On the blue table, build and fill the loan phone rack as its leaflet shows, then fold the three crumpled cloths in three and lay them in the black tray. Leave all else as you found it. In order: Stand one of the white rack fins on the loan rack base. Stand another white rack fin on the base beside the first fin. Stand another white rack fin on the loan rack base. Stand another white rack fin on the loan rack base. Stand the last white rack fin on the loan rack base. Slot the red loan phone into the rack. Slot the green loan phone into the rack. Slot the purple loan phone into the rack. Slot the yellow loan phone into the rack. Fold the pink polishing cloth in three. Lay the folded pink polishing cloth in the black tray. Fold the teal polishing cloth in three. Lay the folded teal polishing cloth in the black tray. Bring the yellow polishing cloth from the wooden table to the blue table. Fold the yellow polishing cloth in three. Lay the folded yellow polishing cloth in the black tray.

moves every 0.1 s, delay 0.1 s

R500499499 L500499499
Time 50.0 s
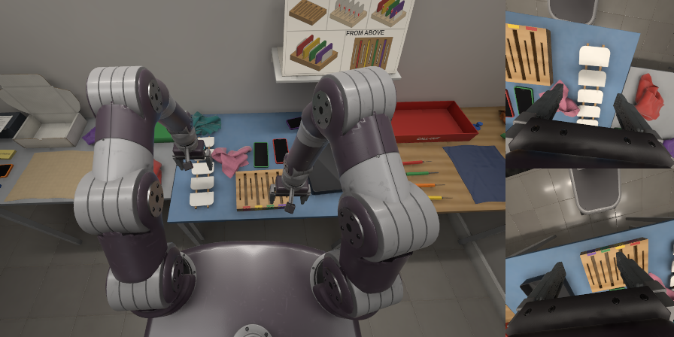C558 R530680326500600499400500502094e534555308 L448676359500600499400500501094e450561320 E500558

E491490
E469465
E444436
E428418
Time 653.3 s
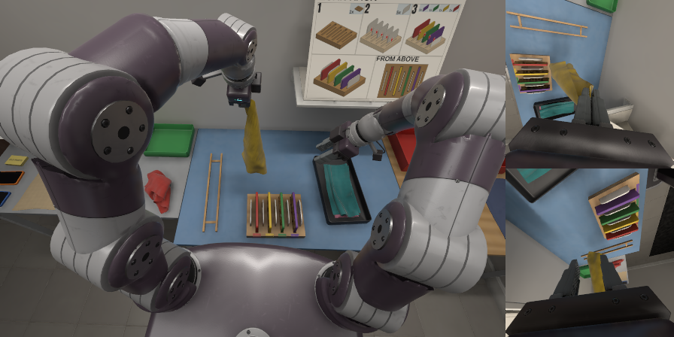C558 R552645352451586518473504404039e563547296 L495605367504591540508459591007e463534283 E505557

hold
hold
hold
hold
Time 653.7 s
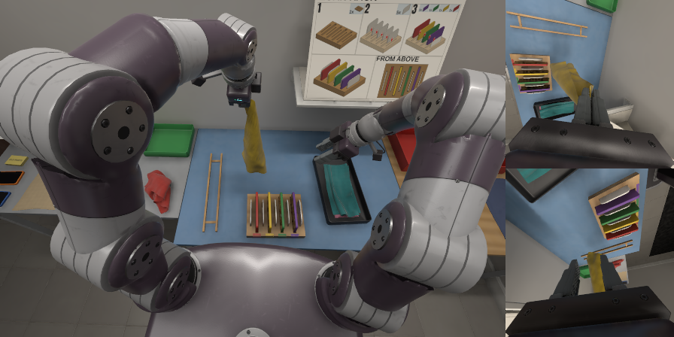C558 R552645352451586518473504404039e563547296 L495605368504591540508459591007e463534283 E505557

hold
hold
R498500498501500501500 L500499498500494497500
R497501497501501502500 L501499498499488494500
R497501496500502502500 L501500499498487493500
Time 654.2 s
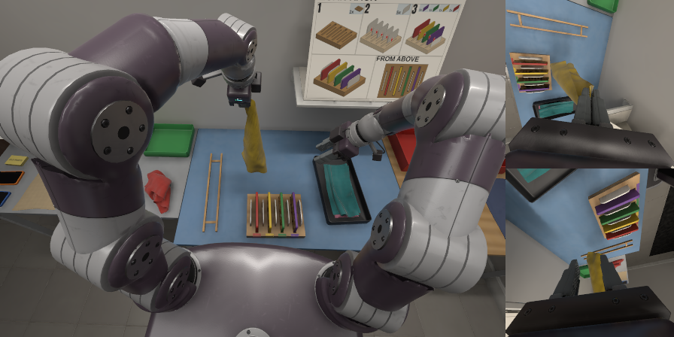C558 R552645352451585518473505404039e563547296 L495605367504591541504459591007e463534283 E505557

R497501496500502503500 L501500499498487492500
R496501497501501503500 L501500499498486492500
R496501497501501503500 L501499499498486492500
R497501496501502503500 L501499499497486492500
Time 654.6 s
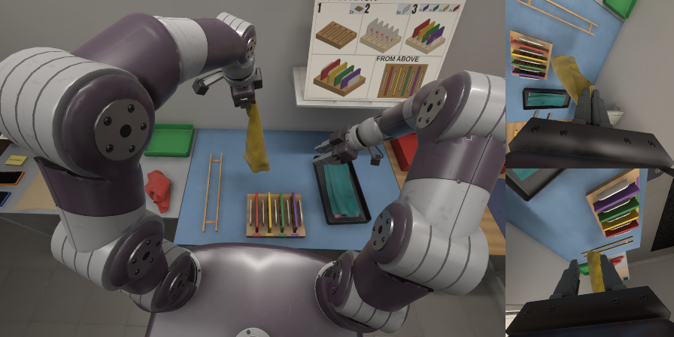C558 R551646351448583520470504405039e564548295 L495605367506592538481463591007e463534284 E505557

R497501496501502503500 L501500498497486492500
R496502497 L501500498498486492500
R496502497500501502500 L501500499498486492500
R497501497500502503500 L501500499497486492500
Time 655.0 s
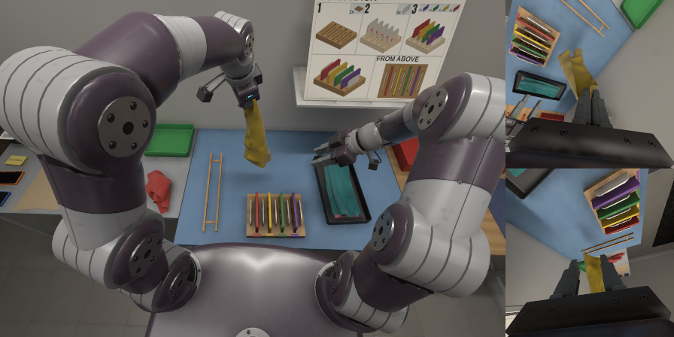C558 R549647350445581522468504405039e564548295 L496605367509593536458471586007e463535284 E505557

R497501496501502503500 L501500499496485492500
R497501496501501503500 L501499498497485492500
R497501497500501503500 L501499498497485493500
R497501497500501502500 L501500498496485492500
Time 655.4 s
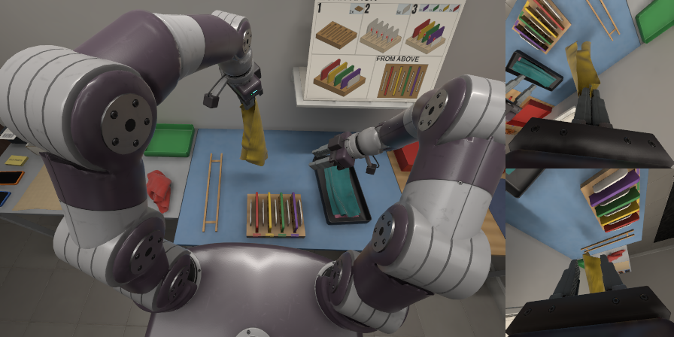C558 R548648349442578524465503406039e565549295 L497605367512593534436481575006e463535285 E505557

R497502497501501502500 L501500499496485492500
R497502497501501502500 L501500499496485492500
R497501497500501502500 L502500499496485492500
R497500497500501502500 L501499499496485492500
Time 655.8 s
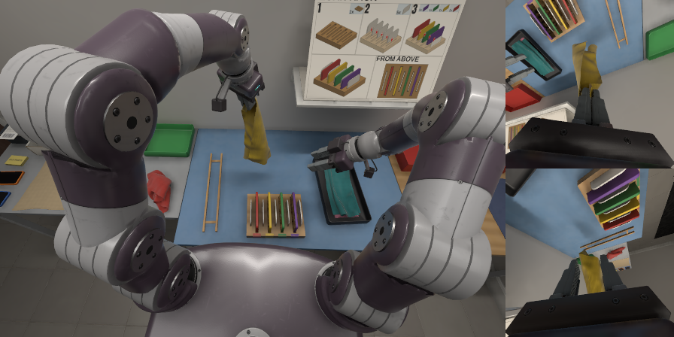C558 R547649348440576525464502407039e566550295 L498606367515594531419494558006e463535286 E505557

R498501497500501502500 L501499499496484492500
R498501497500501502500 L501500498496485493500
R498500498501501502500 L501500498496485493500
R498500498 L501499498496485492500
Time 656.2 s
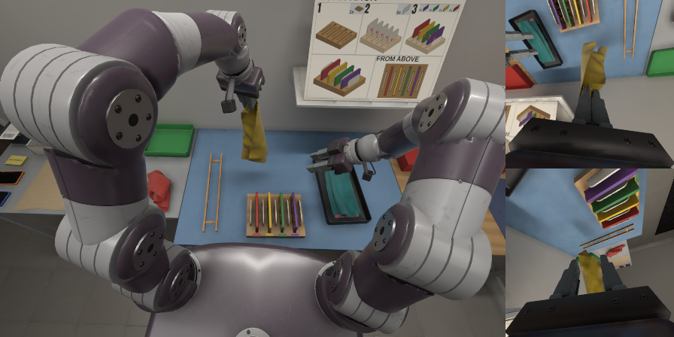C558 R546650347438574526462501407039e566551296 L499606367519594529408507538006e463535287 E505557

R498500497500501501500 L502499499495485492500
R498500498 L501499499495485493500
R498500498500500501500 L501499499495484493500
R499500498500500501500 L501499498495484493500
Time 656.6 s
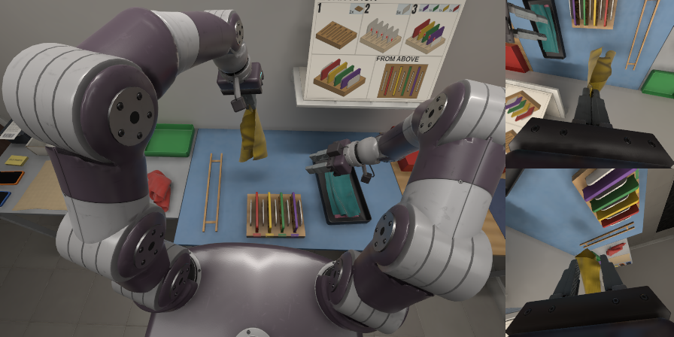C558 R546650347437573527461501408039e566551296 L499606367523594527403519514006e463535288 E505557

L501499498495485492500
R499499499 L501499499495485492500
L501499499494485493500
L502500499494486493500
